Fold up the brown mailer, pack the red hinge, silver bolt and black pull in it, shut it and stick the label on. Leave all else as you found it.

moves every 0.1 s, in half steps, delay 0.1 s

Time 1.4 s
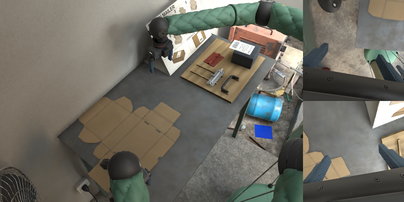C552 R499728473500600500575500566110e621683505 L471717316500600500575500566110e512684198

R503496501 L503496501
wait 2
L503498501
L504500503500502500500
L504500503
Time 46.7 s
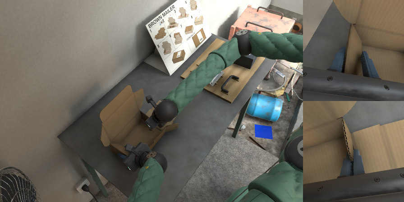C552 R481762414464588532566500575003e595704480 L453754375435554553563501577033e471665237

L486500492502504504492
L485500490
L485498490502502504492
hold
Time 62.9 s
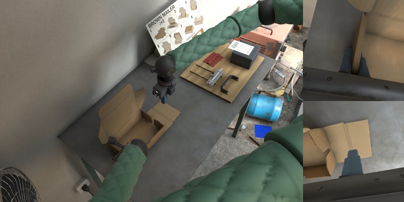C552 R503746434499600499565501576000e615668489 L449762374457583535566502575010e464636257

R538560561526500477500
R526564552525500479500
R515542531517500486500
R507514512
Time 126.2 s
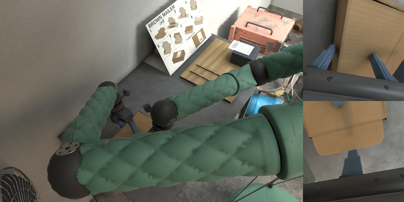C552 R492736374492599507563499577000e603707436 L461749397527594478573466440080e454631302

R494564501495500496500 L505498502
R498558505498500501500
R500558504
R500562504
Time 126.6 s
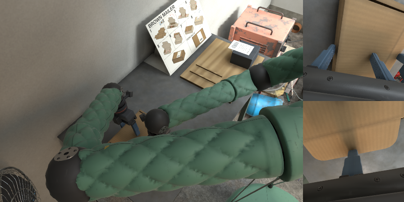C552 R490750374496600503563500578000e603710431 L462749397522596482574472439080e454630299

R501556502 L502498499500498500500
R499520503 L500492500491498489500
R498478505e482486505 L498484501481500478500
R495448507 L500478504477500471500
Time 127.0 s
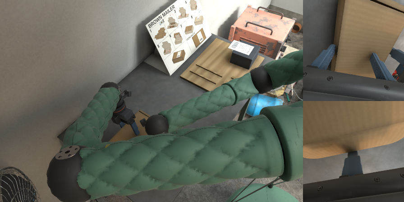C552 R489758374496600503563500578000e605712429 L461748397527594478573465441081e454631300

R492440511 L500478504477500471500
R489444513 L502478504476500470500
R485454515 L503478501478500473500
R480464518506500506500 L504478500486500483500
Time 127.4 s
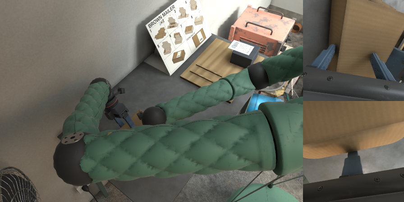C552 R487746376496600503563500578000e601708432 L460745398547579462561439450081e454635312

R476478522509500511500 L505480497
R474492523513500516500 L505486497497500499500
R474502523516500521500 Le502500520
R475504525516500521500
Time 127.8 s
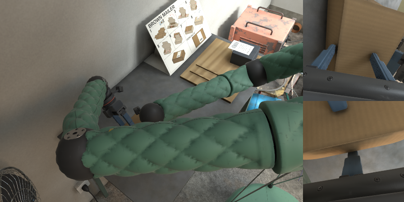C552 R481745381486598511563500578000e600706434 L460742398549577460560437451080e454634313

R479502523514500517500
R485500515
hold
hold
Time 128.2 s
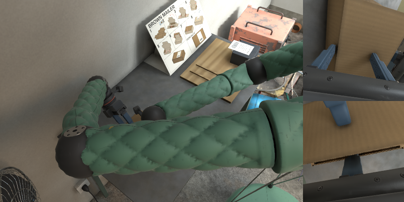C552 R478746384479596517563500578000e599705436 L460742399549577460560436451080e454634314

hold
R505496497507500508500e495494503 L504504498504500503500
R509496495509500513500 L504514498507500508500
R507496496508500510500 L506520494510500515500
L508522493514500517500
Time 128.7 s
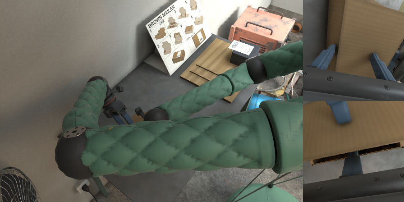C552 R478746383475595520563500578000e600705437 L460743399548579461561438450081e454634313

L505516497511500512500
R504494498 L504506498507500508500
R526486481 L505504497509500511500
R552472467500502500510 L507506496515500519500
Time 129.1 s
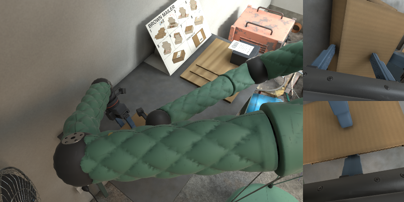C552 R479746382474594522563500578000e601706437 L460746398540586467566448446080e454633308

R557442480497504499506e512504509 L506506494519500526500
R552412503496506497506e505492522 L506504494523500529500
R553404526490514494500e507494521 L507506496521500525500
R558412539485522490507e516502516 L507506496519500522500
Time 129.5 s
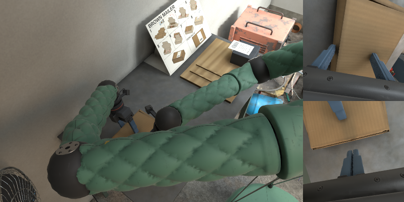C552 R489735379475595521565501576002e604706440 L461748398527594478573466441080e454631301

R564434558483524486500e529510520 L506506499513500516500
R568454574483524486500e537498546 L504504498508500510500
R572478588485526485500e538474586 L503504501503500505500
R569488592485526485504e536448610 L503494501502500504500
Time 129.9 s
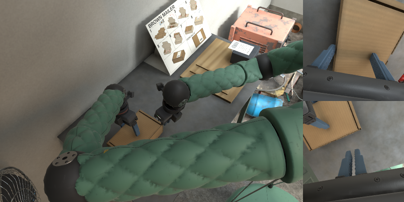C552 R504720393487598512578503562008e614706452 L461749397515598488576480438080e454630296

R567496593487526484500e540436617 L499460503505500504500
R566496591487524484500e542428614 L492422502507500508500
R567494589487524484500e545422610 L479410487507500508500
R569494592489526483504e548412608 L466418466507500508485
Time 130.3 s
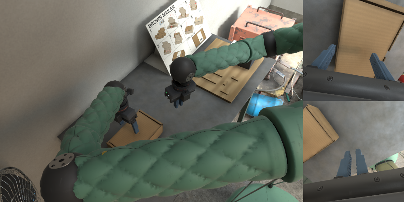C552 R517720412499600503588500547012e625692477 L460739398511599491577485437080e454624289

R568496590488526482500e550406603 L454442445507500508500
R567496593488526482503e551406593 L446460431507500508460
R565496592490526482500e557438567 L444472428507500508500
R565496592492526482500e562472541 L447476433505500509500
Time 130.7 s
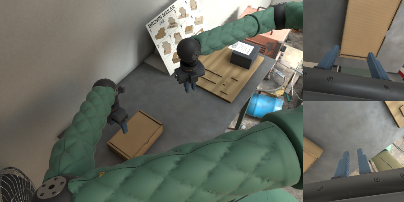C552 R531720431511599494595491530019e638674496 L449728386506600496577493437044e456618271

R567496593491524480500e561466540 L466486455
R569496592491524480505e555450542 L491492484501500502500
R568496595494524481500e556458535
R567498593494524481500e551462531 L503498501
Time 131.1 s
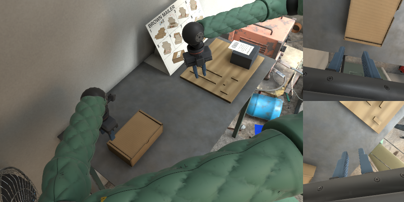C552 R546719451523596485597479512024e654666505 L443726378503600498577497437040e458617265

R564496588496524480500e545460528
R566494591496524477504e538442532
R564494588496522477500e535448526
R565494590497522479500e532454521
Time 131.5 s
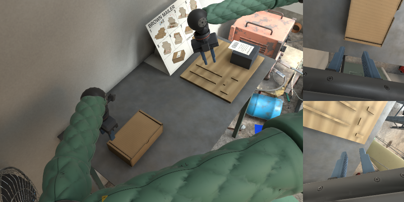C552 R559719471535591477593464497028e665655512 L443726378503600498577497437040e458617265

R566496587497520479500e526446522
R568494595499522478505e521444521
R564494591499520478500e511448517
R565494590500520475500e506448515
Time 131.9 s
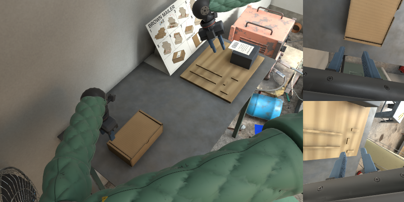C552 R573719491545584469584449483033e673643516 L443726378503600498577497437040e458617265

R564494588500520475500e502450512
R564496588501520477505e492454511
R564502591503518476500e482450510
R561514585504516475500e467464507
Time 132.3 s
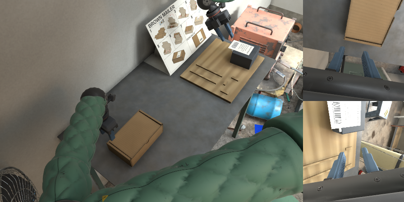C552 R587718510554575461570434471038e676631519 L443726378503600498577497437040e458617265

R545544562503516473500e449494498
R530568534503516476500e433512494
R515552515503510485500e442512493
R505516504503502496503e466508496
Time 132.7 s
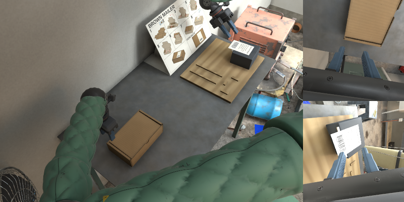C552 R595729521562564455552423463038e668629519 L443726378503600498577497437040e458617265

hold
hold
hold
R502498499500500500500
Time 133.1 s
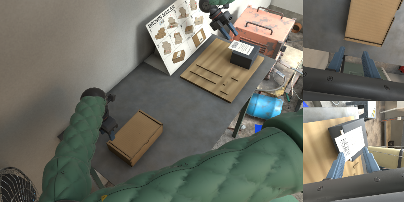C552 R595730522562564455552424462041e668629519 L443726378503600498577497437040e458617265

hold
hold
hold
R502526499500498500500
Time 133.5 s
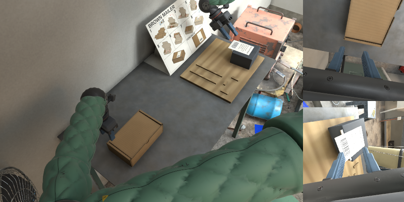C552 R595730522562564455552423462041e668629519 L443726378503600498577497437040e458617265

R502550499
R507548496498498501500
R511532494498498501496
R516520491
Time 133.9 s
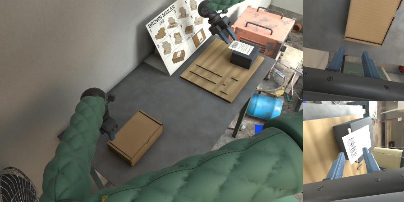C552 R595738521563564456552423463041e665634518 L443726378503600498577497437040e458617265

R516510491501500502496
R511504496
R505500497500500500496
R502498499
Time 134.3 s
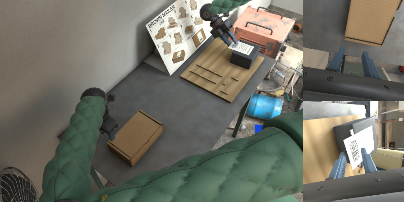C552 R597741520562564456553423463034e667636518 L443726378503600498577497437040e458617265

R500498500500500500496
hold
R504498500500500500496
hold
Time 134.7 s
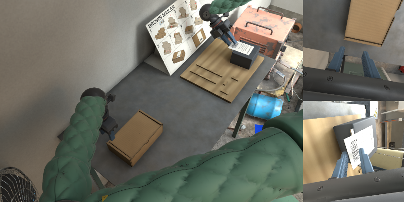C552 R597741520563564456553423464022e667636518 L443726378503600498577497437040e458617265

R504496500501500502496
hold
R502498499500500500496
R502496499e477502496
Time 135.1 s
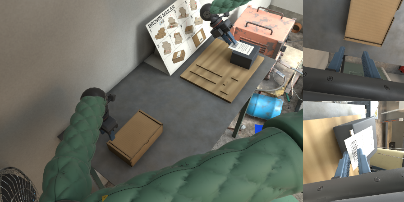C552 R597741520562565456553424463018e667636518 L443726378503600498577497437040e458617265

R504492498
hold
hold
R503498501500500500496
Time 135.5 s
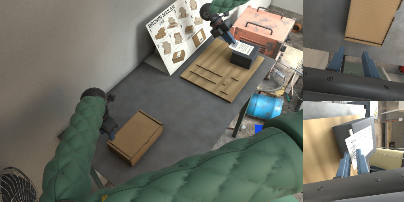C552 R597740520563564456553423463014e667634518 L443726378503600498577497437040e458617265

hold
R504498498500500500497
hold
R504500498500500500497
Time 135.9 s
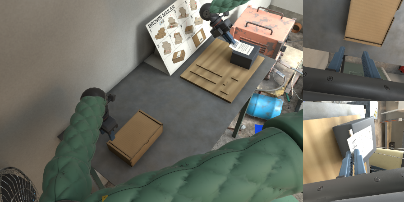C552 R597740520563564456553423463006e666634518 L443726378503600498577497437040e458617265

hold
R503504501
R505498497
R509488495
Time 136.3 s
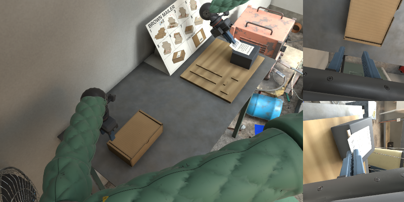C552 R597739520564563455551422464003e666634518 L443726378503600498577497437040e458617265

R511482494502500504505
R511478494502500504490
R511474494
R513468491
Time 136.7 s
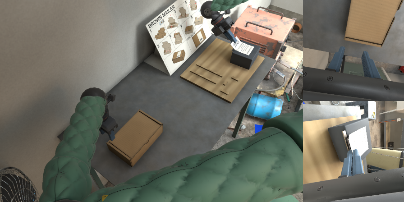C552 R598736519563564456552423464000e669632519 L443726378503600498577496437040e458617265

R515436490e510470506
R515406485e518454508
R502406471500494500500
R486422458500488500500e475454505
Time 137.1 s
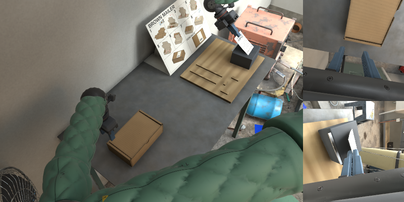C552 R601721516563564456553423463000e677622521 L443726378503600498577497437040e458617265

R469448453500476500500e437452503
R460472451499468498500e418474497
R455488447499462498500e409492493
R454494450499462498500e400484489
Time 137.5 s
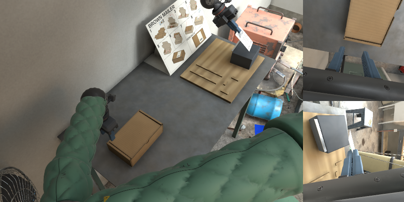C552 R593711505571564469559423475000e665614521 L443726378503600498577497437040e458617265

R455498452499462498500e391476485
R455496452500462500500e401482482 Le495504519
R455496452500462500500e406500479
R452494451500462500500e407502476
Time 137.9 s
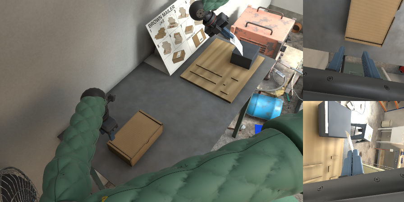C552 R583711495577563491563422492000e646609518 L443726378503600498577497437040e458617265

R451500449499462498500e408508473 Le495504519
R451498452499462498500e410506470
R449496453500462500500
R451502452500462500500e412504464
